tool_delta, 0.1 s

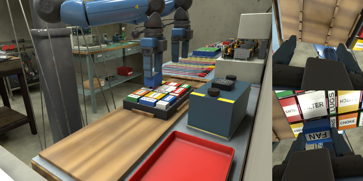R 58 172 675, 0 100 0, -57 0 -82, 60. L 189 150 835, 0 100 0, -57 0 -82, 94. Base. Camera 281, -1 34 94, 100 3 0

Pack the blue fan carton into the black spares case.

R499500502500500500498 L500500500 B500500500
